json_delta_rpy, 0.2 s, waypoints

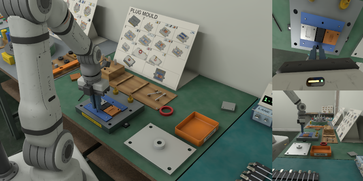R 302 215 64, 0 0 -100, 50 -86 0, 9. Camera -23 -626 729, 43 71 -56, 84 -54 -4

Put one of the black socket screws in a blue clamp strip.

{"arm": {"position": {"x": -0.1, "y": -1.0, "z": -6.1}, "grip": 0.00}}
